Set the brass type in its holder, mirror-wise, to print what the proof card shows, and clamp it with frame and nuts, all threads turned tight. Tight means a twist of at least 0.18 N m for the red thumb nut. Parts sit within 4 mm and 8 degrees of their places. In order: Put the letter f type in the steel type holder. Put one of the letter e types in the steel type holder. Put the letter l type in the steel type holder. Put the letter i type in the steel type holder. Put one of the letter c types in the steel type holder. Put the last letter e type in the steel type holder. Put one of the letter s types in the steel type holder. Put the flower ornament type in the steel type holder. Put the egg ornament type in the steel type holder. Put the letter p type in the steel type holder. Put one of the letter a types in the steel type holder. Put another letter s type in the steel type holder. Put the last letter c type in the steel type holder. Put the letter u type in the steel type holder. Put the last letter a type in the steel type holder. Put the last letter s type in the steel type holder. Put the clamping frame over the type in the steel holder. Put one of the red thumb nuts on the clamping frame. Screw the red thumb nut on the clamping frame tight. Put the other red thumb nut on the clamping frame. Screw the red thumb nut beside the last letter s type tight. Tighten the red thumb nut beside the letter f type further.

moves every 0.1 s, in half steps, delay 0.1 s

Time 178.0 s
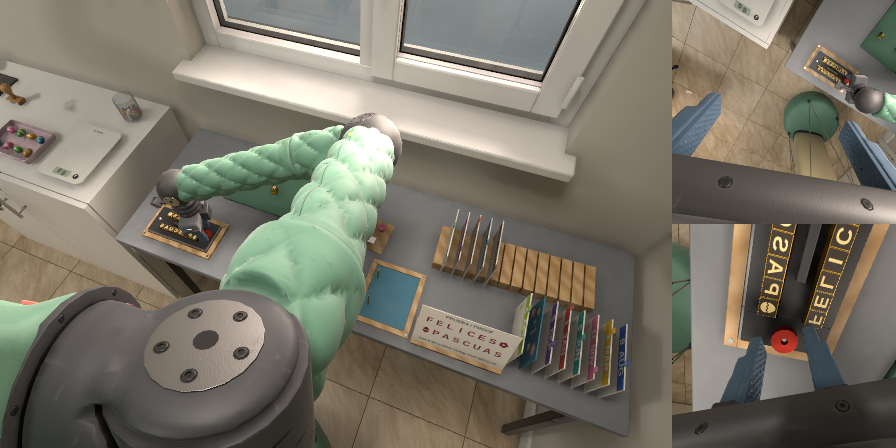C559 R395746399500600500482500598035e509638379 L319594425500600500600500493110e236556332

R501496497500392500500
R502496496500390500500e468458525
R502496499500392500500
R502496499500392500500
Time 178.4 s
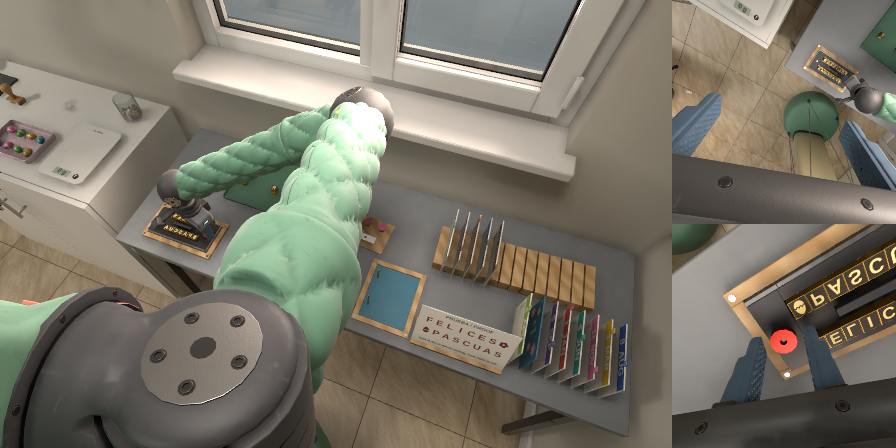C559 R396746398500600500416500555035e505628385 L320594425500600500600500493110e236557332

R502498499500390500500e465464520
R501498497500390500500
R502496499500390500500
R503496498499390498500e465468515
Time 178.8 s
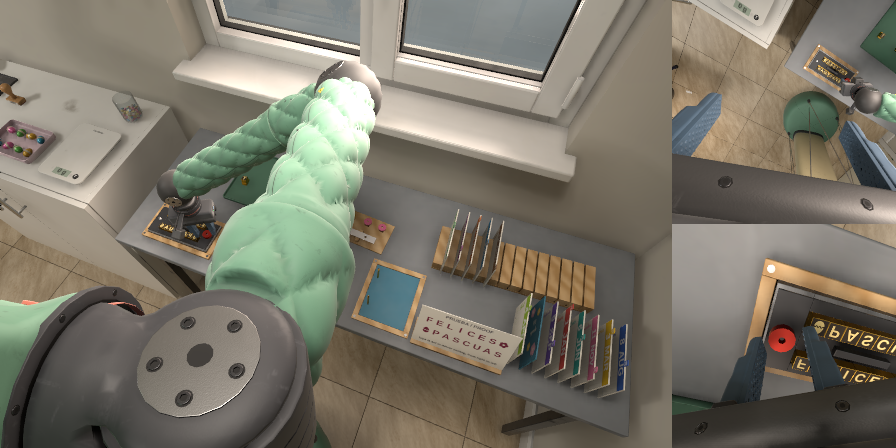C559 R395746399500600501403500478035e499618389 L320594425500600500600500493110e236556332

R501498497500400500500
R501504497500436500500
R502512496500478500465
R501508497500496500500
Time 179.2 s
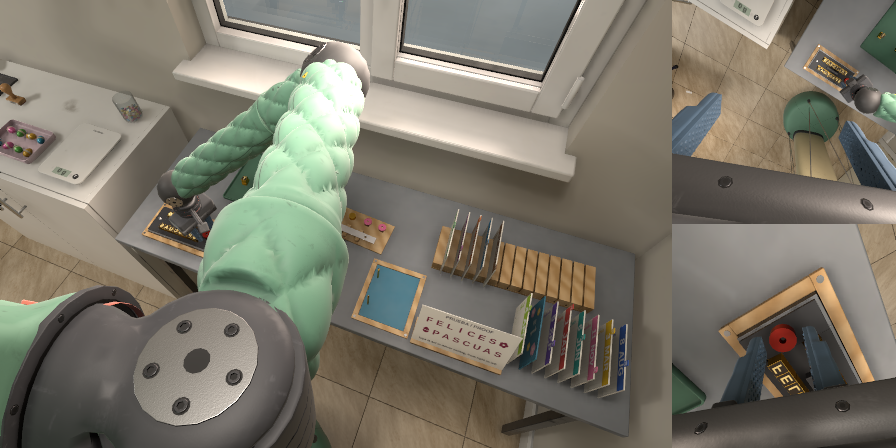C559 R395747399500600500438500421035e494612392 L319594425500600500600500493110e236557332

hold
hold
R501500497500508500500
R501500497500546500500e503520494
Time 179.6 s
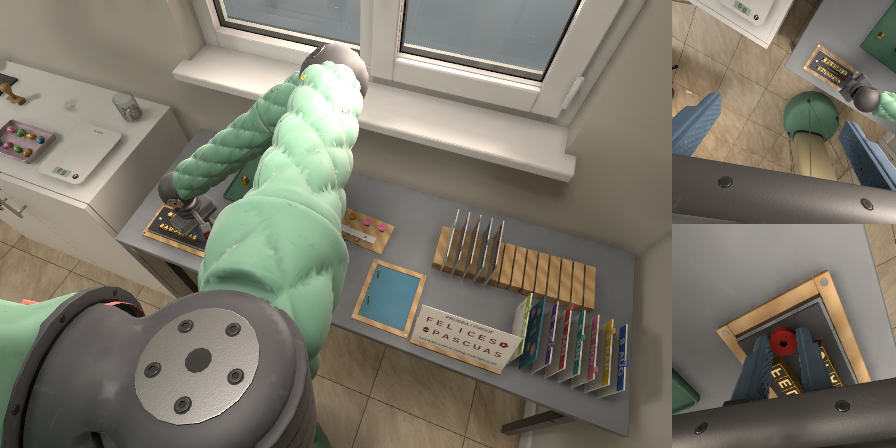C559 R396748399500600500440501420024e494613392 L320594425500600500600500493110e236556332

R501500497500586500500
R501500497500604500500e516544484
R501500497501612502500
R500500496501610502500e519550480
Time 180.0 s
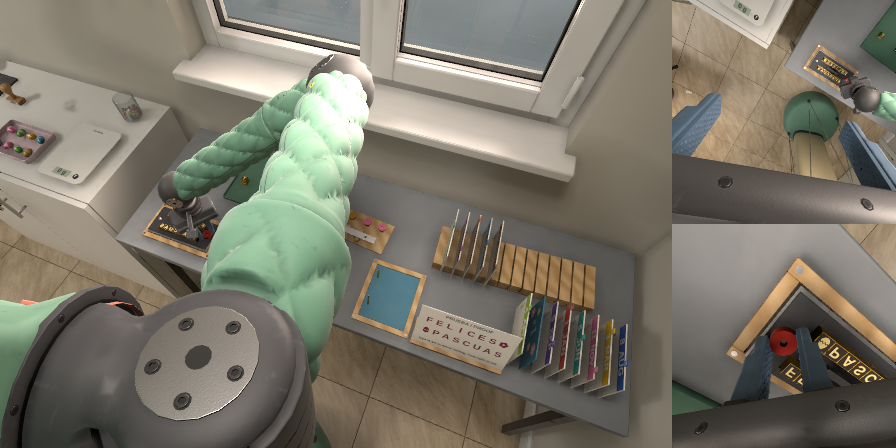C559 R396748399501600500408501460024e497618390 L320594425500600500600500493110e236556332

R500500496501612502500
R500500496501610502500e515552478
R498500497499614503500
R498500497499610503500e513554474
